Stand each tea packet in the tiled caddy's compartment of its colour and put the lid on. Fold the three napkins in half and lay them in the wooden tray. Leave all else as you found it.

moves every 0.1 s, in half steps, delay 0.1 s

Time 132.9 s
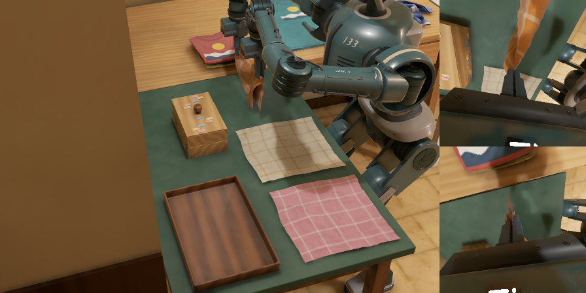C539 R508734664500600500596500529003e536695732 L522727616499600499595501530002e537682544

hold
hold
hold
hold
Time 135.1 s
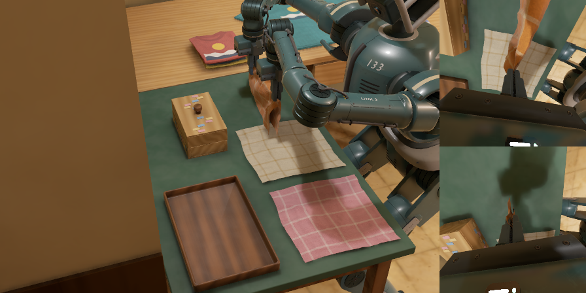C539 R519734630500600500596500529003e548695696 L533727582499600499596501529002e549682508

B499522500
B499518500
B500513500
B500507500
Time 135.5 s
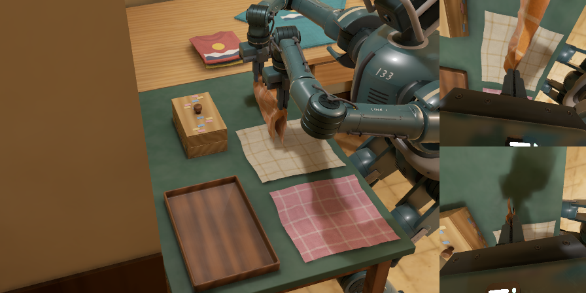C539 R522734621500600500596500529003e551695688 L536727573499600499596501529002e551682500

hold
hold
hold
hold
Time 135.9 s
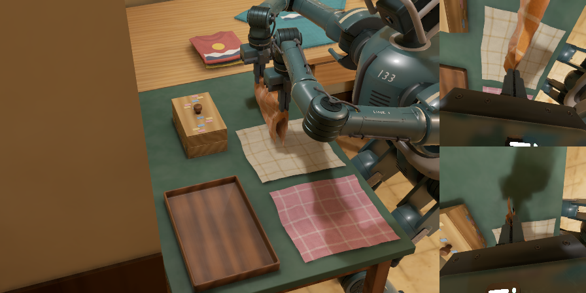C539 R523734620500600500596500529003e551695688 L536727572499600499596501529002e552682500

hold
hold
hold
hold
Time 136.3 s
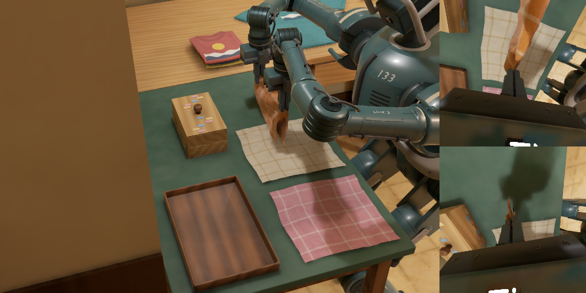C539 R523734620500600500596500529003e551695688 L536727572499600499596501529002e552682500

hold
hold
hold
hold
hold
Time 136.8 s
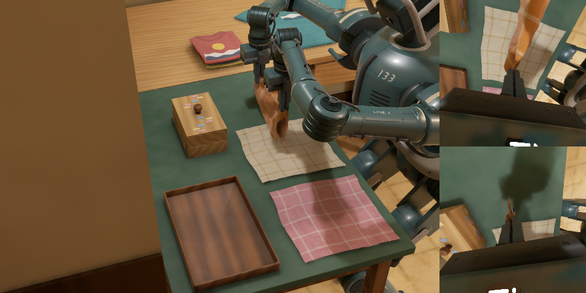C539 R523734620500600500596500529003e551695688 L536727572499600499596501529002e552682500

hold
R501498494 L501498494
R504498486 L502498485502500501500
R504496474499500502500 L504496474
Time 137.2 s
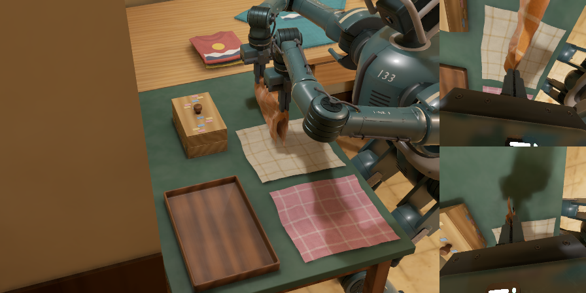C539 R523733619500600500596500529003e550695687 L536727570499600500596501530002e552682498

R503494464 L505496465499500502500
R505492454498500503500 L505494454
R504492444 L504492444499500502500
R505490430498500503500 L503490431498500503500
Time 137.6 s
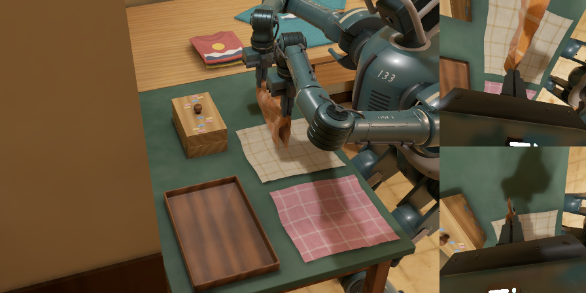C539 R524732609498600499596502529003e542693681 L538725561497600499596503529002e554682489

R503490422499500506500 L501490423497500505500
R500490416497500508500 L500488416499500506500
R496490411497500508500e446478424 L498490412499500506500
R495492410496500507500 L496492411497500505500
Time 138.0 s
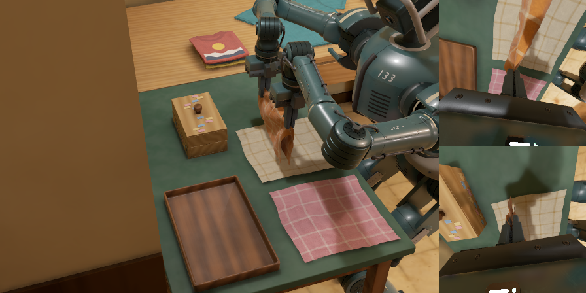C539 R524730591493600498595507529003e529690665 L538723542493600498595508529002e562683473

R494494411497500508500 L494492411496500507500e549498432
R492494410497500508500 L489494411496500510500
R487494407496500510500 L485494406496500510500
R482496407496500510500 L482494407496500510500
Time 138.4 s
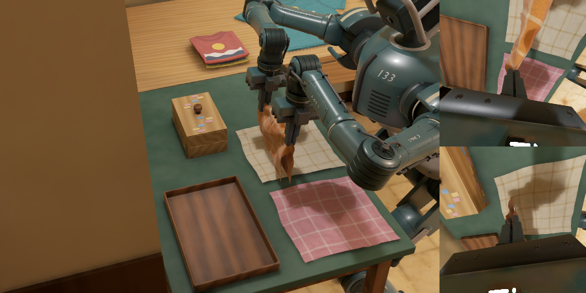C539 R522728571487599496595513529003e521687646 L535722522486599496595514529002e573684458

R479496409495500511500 L478494411496500510500
R472496412494500513500 L472496412495500511500
R467498416494500513500 L467498416495500511500
R462500420496500514500 L461498422496500514500
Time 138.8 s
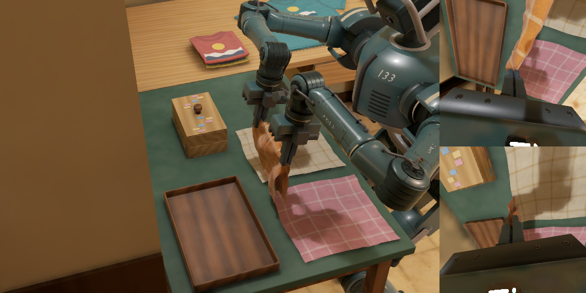C539 R517727553480598494594521528003e518685632 L531721505480598494593521529002e582686450

R457500424495500516500 L456500423496498514500
R450498425494498517500 L450500425495498516500e533504481
R443500425494498517500 L445500426494500517500
R439500427494500517500 L439500427493500519500
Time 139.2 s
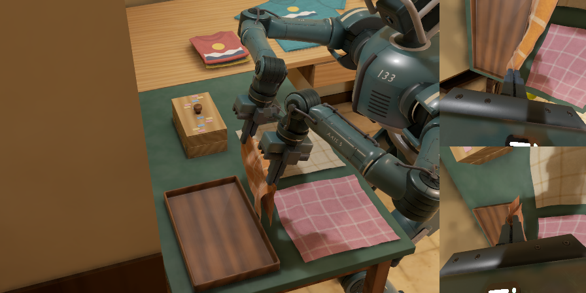C539 R505727534468594490590533527003e518684614 L519720486468594490590534528002e591688444

R434502431493500519500 L434502431494500517500
R428502441495500520500 L428500441494500517500
R423502450494500517500 L426502449494500517500
R420504458495500516500 L422504459495500516500
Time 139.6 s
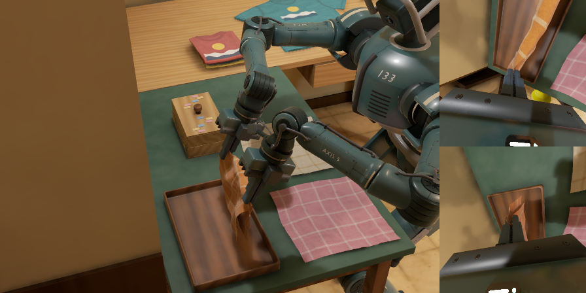C539 R490728521456589487585546525003e520685602 L504721472456589486585546526002e591691445

R422506463496500514500 L421504465496500514500
R425506470495498511500 L424506472497500512500
R429508475496498510500 L430508476498500511500e470502519
R437508477497500508500 L439508481497500508500e471498520
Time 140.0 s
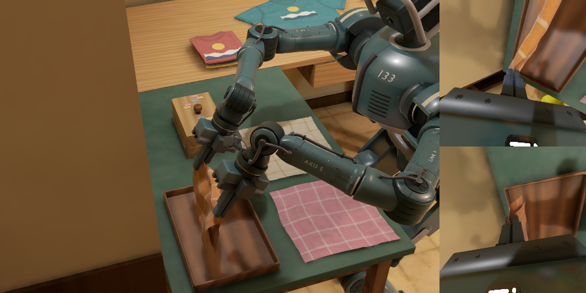C539 R474729513449585484581553524003e523688594 L487722465449584484580554525002e584693448

R446508481497500508500 L448506485497500508500
R456506487 L455504489
R465504492498500503500 L465504492500500504500
R475504494498500503500 L475504494
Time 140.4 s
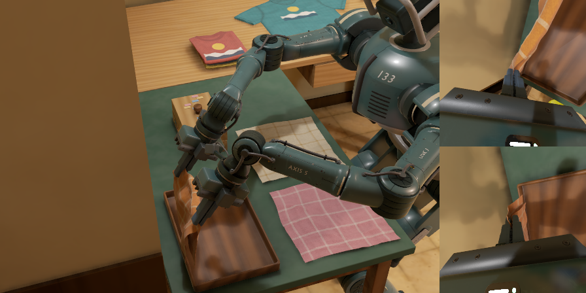C539 R465730510446583483579556524003e525690588 L478724462446582483579557525002e579693452

R484504495 L486502496
R494504499 L496504500499500502500
R504508500 L503510502
R510516504501500503500 L510516504
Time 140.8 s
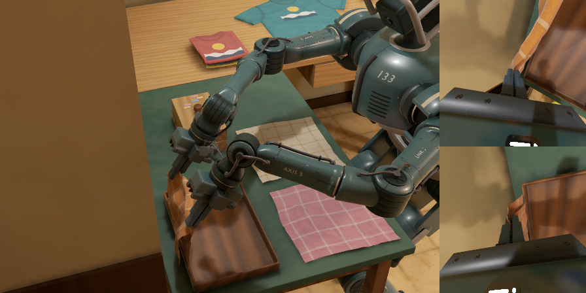C539 R462732509445582483578557523003e526691586 L476725461445581482578558524002e578694453

R511522505 L514522504502500501500
R516528505 L518528504501500503500
R520534505499500502500 L522534506
R524536508 L527536510
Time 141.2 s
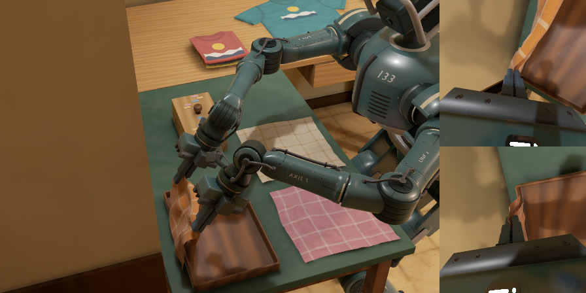C539 R466738510444581483577559523003e524693590 L480731462444581482577559524002e581697450

R525538509499500502500 L531536510499502502500
R525536509 L534538509
R526532507499500502500 L534536509501500503500
R524530508498500503500 L535534512500500504500
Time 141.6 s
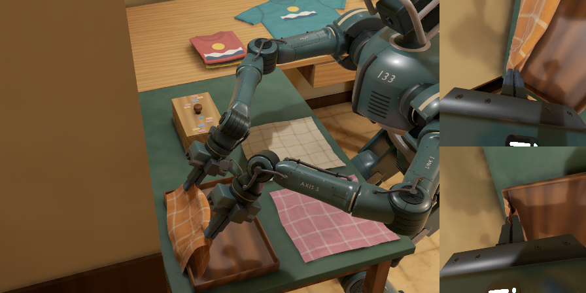C539 R471746512443580482577560523003e522696594 L487739464442580482576560524002e588701446

R524528508 L538534511
R525524509501500503500 L538532511499500502500e530508486
R526520507500500504500 L538530511501500503500e529508487
R528518508 L539530513500500504500e529506487
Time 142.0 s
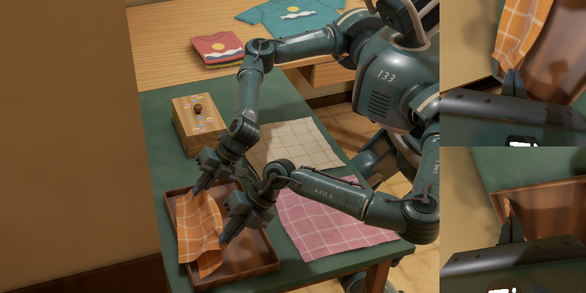C539 R477751514440578482575562522003e521698597 L495746467440578482575562523002e594703443

R529518511499500502500 L539530513e532510487
R527510510 L536524510499500502500e524510491
R526506507501500503500 L530520509499500502500
R522504506501500503500 L525518509
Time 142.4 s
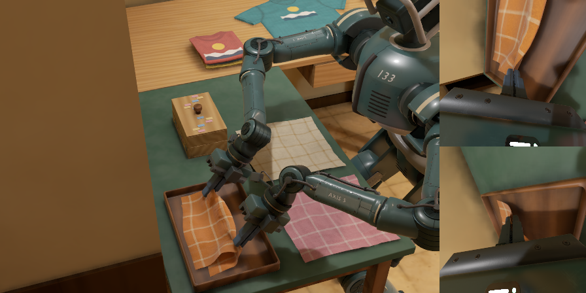C539 R483754516439577481574564522003e520699600 L503752469439577481573564523002e600705440

R517502506499500502500 L520514505
R513502506 L514508504501500503500
R510502504 L508506503
L506504501500500500500
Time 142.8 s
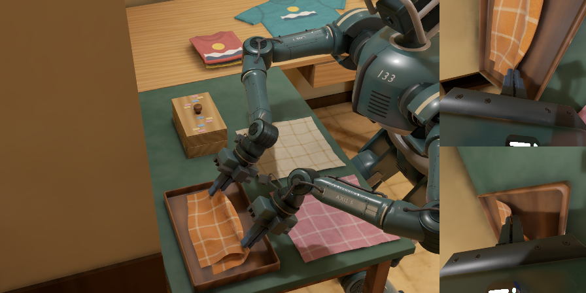C539 R486754517439577481573564522003e519699601 L506754470438576481572565523002e603706440

hold
hold
hold
R501500498499500502524 L498500499500500500524
hold
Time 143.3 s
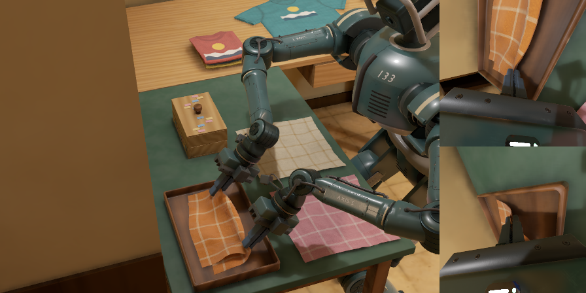C539 R486754517439577481573564522003e519699601 L507754470438576481573565523003e603706440

R500500500
hold
hold
hold
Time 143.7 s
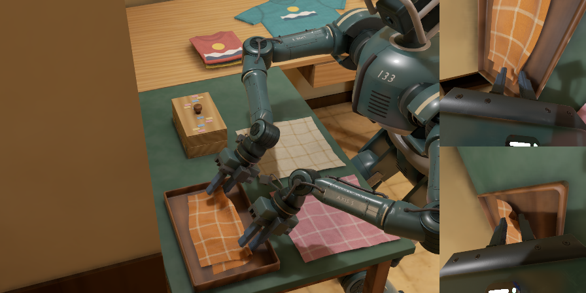C539 R486754517438576481573565522027e519699601 L506754470438576481573565523026e603706440

R502498501 L502498501
R506498501 L505496503
R510494504 L510494504
R514490504 L514492504
R520486505 L520486505
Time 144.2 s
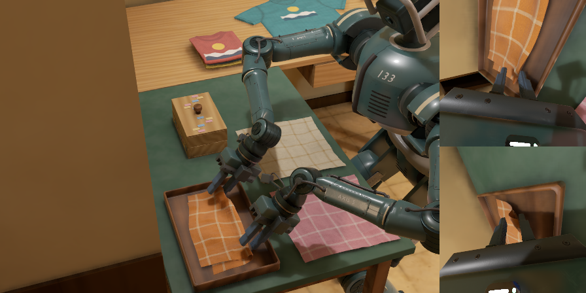C539 R487753517438576481573565522027e519698601 L508753471438576481573565523026e603706439

R525484509 L524480508
R527478510 L527476510
R528472508 L527472510
R526472507 L526472507
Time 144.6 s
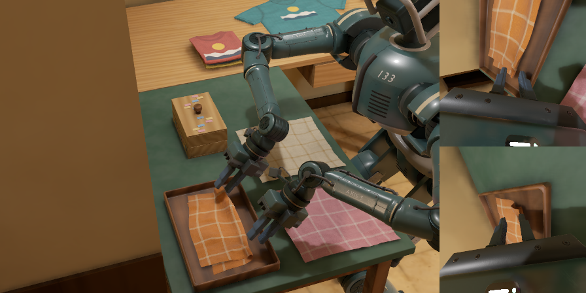C539 R493749519438576481573565522027e519695603 L513749473438576481573565523026e608704438

R522474506 L523474505
R517478506 L518480504
R514482504 L516482505
R511486502 L511488505
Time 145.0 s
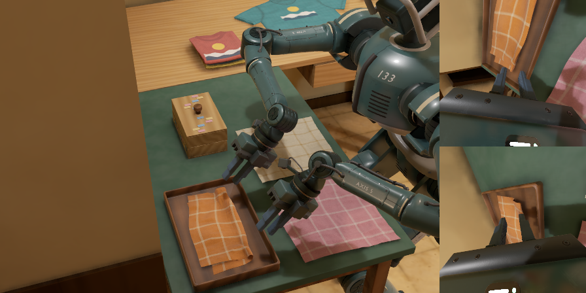C539 R498743520438576481573565522027e519692604 L518743474438576481573565523026e611702437

R508490503 L506492501
L503496502
hold
L500500500
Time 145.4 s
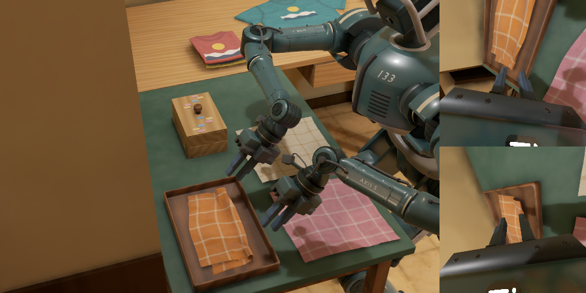C539 R500742521438576481573565522027e519691604 L520742475438576481573565523026e611702437

hold
hold
R506500506502500497500 L497500498
R512498512503500495500 L492502497499500497497
R520496522503500492500e498488515 L485502498500500496500
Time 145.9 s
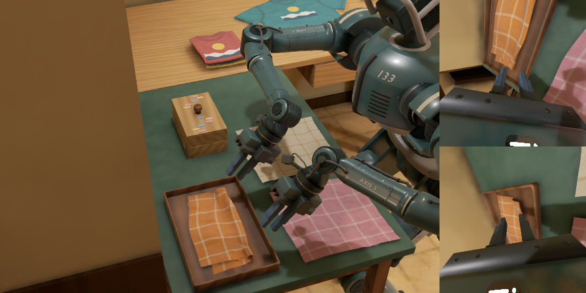C539 R501742522440578482574563523027e519691605 L519742474439577481573564523026e610702437

R528496531504500486500 L477502495501500494500
R536496541506500483500 L471502494503500492500
R542496550505502480500 L468504492504500490500
R547496557508502476500 L461504490504500490495
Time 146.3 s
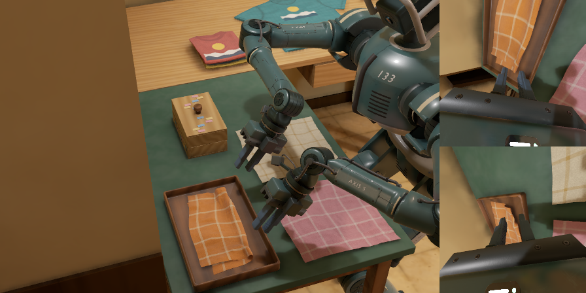C539 R509741531450585484581553524027e518689612 L513743473443581483577559524023e605702439

R550498564509500475500 L460504489503500488491e459490512
R545502568508500476500 L460506489503500488500
R540504572506500478500 L459506491503500488497
R535510573507500481500 L459506491503500488500
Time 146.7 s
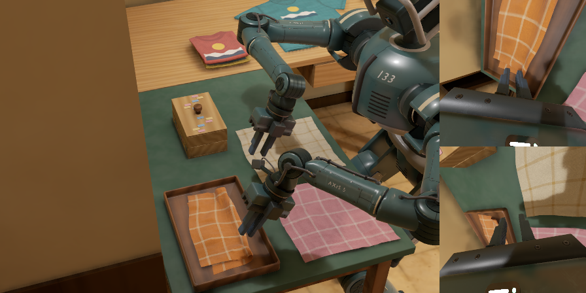C539 R519741546465593489589537527027e517689623 L504744471451586485582551525011e595700442

R530512577507500481500 L457504490502500489500
R525514577507500481500 L458504488504498490500
R523516577506500483500 L458504488505498489496
R522516579505502484500 L459506491503500488500
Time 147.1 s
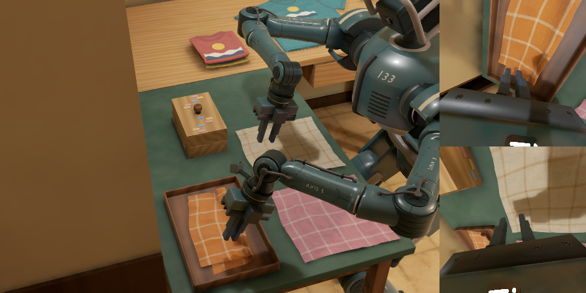C539 R525744563478597493593523528027e518692639 L495745468459591487586543527004e586700447

R522516579505502484500 L459506491503500488495
R522516579506500483500 L460508489502500489500
R523516577506500483500e529506572 L460512489503500492500
R523518577505500484500 L464522490503500492500
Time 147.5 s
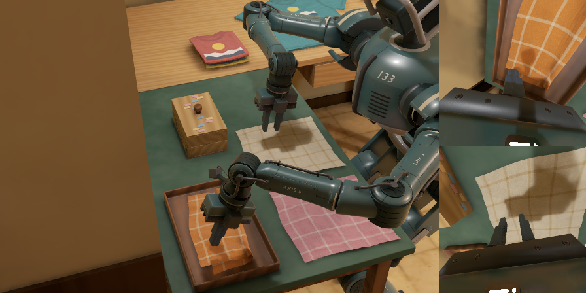C539 R530747580490599497595510528027e523695656 L485747466467594490590534528000e576700454

R522520575505500484500 L470528491
R518526565504500486500 L478530494
R513532551503500492500 L484528495500500500500
R509534534502500497500 L488524497
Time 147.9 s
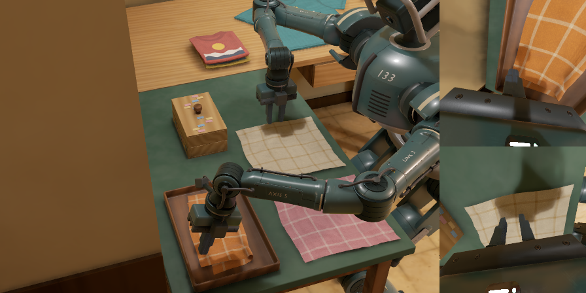C539 R533752593499600499596501529027e530697667 L481752464469595490590532528000e572702458

R507534523 L490518496
R504524512 L493512496
R502516508 L496508500
L497504501
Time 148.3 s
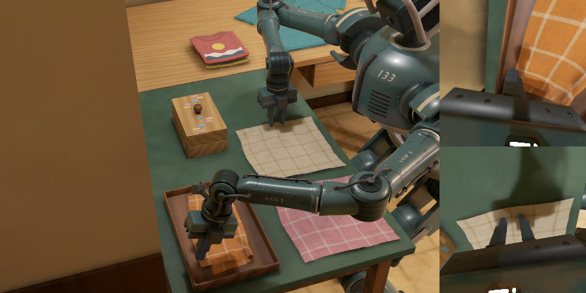C539 R535759598500600500596500529027e534700673 L479756464469595490590532528000e570704460

R500502500
hold
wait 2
L504504500
L506506501
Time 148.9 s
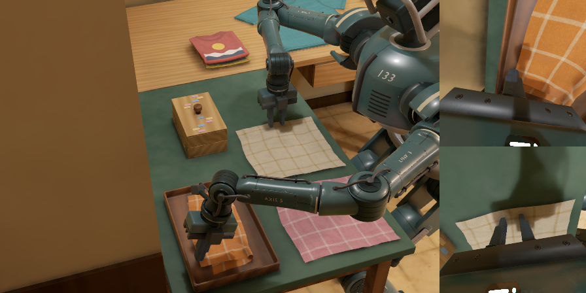C539 R535759598500600500596500529027e534701673 L479756464469595490590532528000e570704460

L504506500
L502504501
L502504501
L500504500
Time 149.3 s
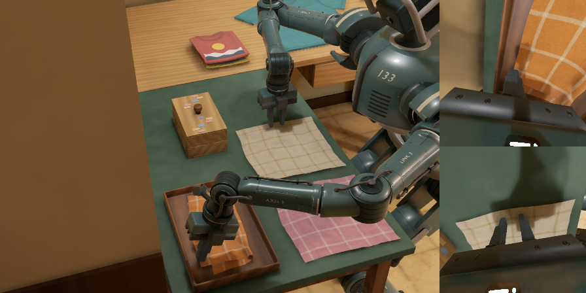C539 R535759598500600500596500529027e534701673 L479757464469595490590532528000e571705460

L500504500
L500504500
L500504500
L500506500
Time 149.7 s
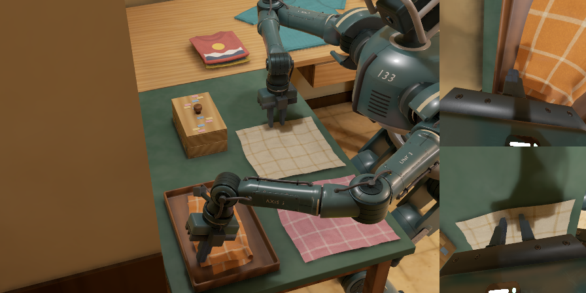C539 R535759598500600500596500529027e534701672 L479758464469595490590532528000e570705460

L501506498
L504504498
L506504494
L507504493
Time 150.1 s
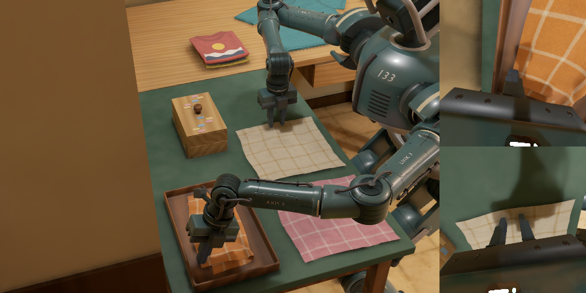C539 R535759598500600500596500529027e534701672 L480759464469595490590532528000e571706459

L509506489
L509506489
L509506489
L509506489
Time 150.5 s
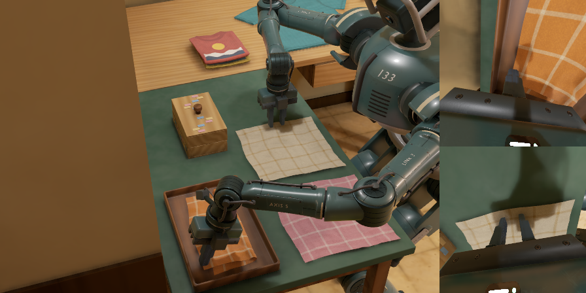C539 R535759598500600500596500529027e534701673 L481759462469595490590533528000e573706457

L511506490
L509506489
L508506491
L506506494
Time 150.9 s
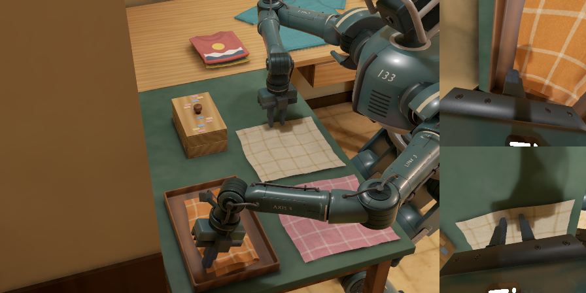C539 R535759598500600500596500529027e534701673 L483759460469595490590533528000e574706456

hold
hold
L502506497
L503504495
L506504494
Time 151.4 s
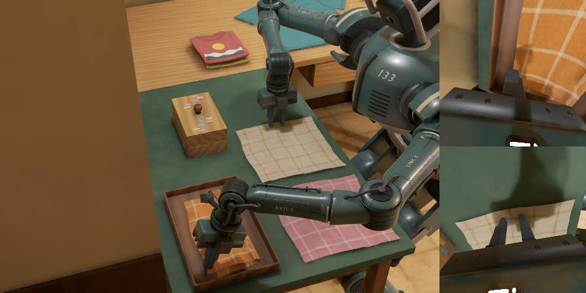C539 R535759598500600500596500529027e534701673 L484759460469595490590533528000e575706456

L509504494
L510504492
L510506492
L510504492
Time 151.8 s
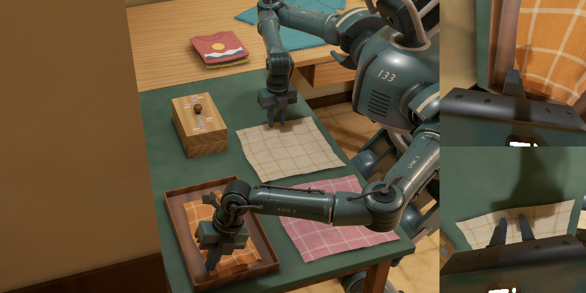C539 R535759598500600500596500529027e534701672 L485759458469595490590533528000e577706454

L510504492
L507504493
hold
hold
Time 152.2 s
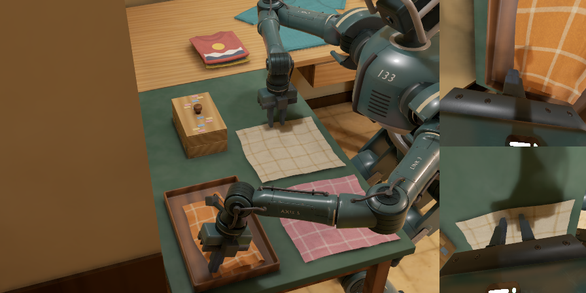C539 R535759598500600500596500529027e534701673 L487759457469595490590533528000e578706453

hold
L500494500
L502486501
L502472504
L505460508
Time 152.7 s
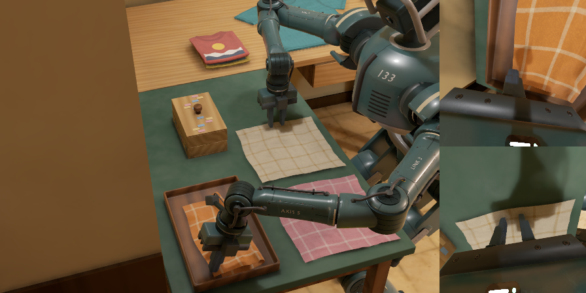C539 R535759598500600500596500529027e534701672 L487757457469595490590532528000e578705453

L514452518501500498500
L525454532500500496510
L538470549501500494508
L545488563501500494510
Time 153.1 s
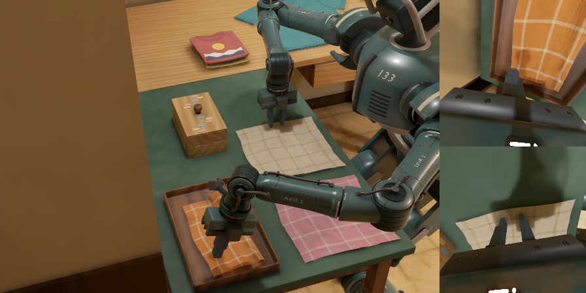C539 R535759598500600500596500529027e534701672 L491747463471595491591530528003e580701451

L549496568501500494500
L551498569503500492505e509492494
L551498569503500492500
L551498569503500492504
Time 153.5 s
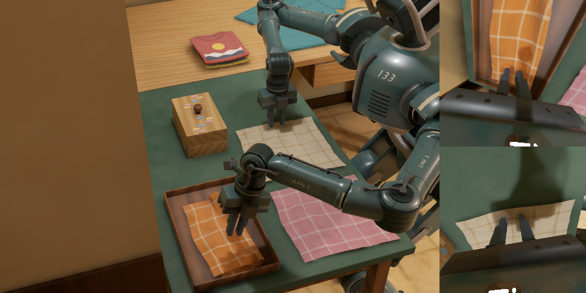C539 R535759598500600500596500529027e534700672 L502746478476597492592526529014e582700449

L551498569503500492500
L551498569504500493504
L551498569505500491500
L549498568504500490500
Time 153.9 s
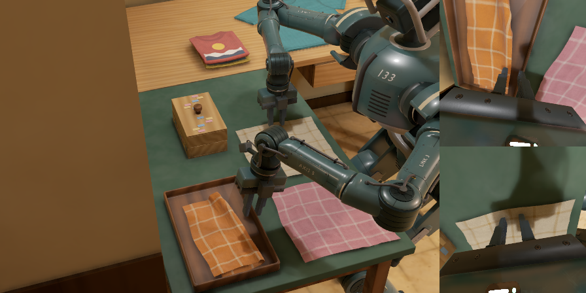C539 R535759598500600500596500529027e534700672 L514746493481598494593520529022e581700450

L548500570503500492500
L549502573503500492504e478498517
L548504570503500492500e477496519
L547506572503500492500e471498524
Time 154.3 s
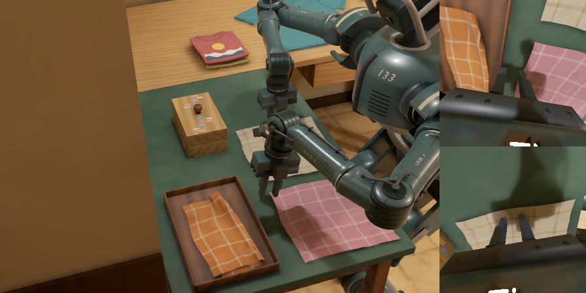C539 R535759598500600500596500529027e534700672 L524746509487599495594514530026e577700453

L545508572503500492500
L545510572504500490500
L545508572504500490500
L545512572503500492500
